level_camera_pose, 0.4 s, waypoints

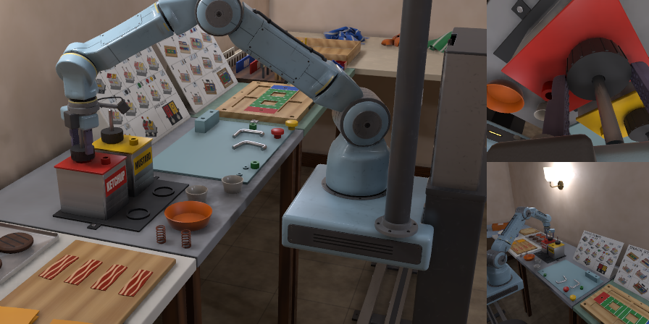R -359 533 1390, 0 100 0, -66 -1 75, 53. Base. Camera 688, 0 38 93, 100 1 0
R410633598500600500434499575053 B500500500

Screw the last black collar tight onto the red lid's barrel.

R405634596500600501517499599047 B500499500
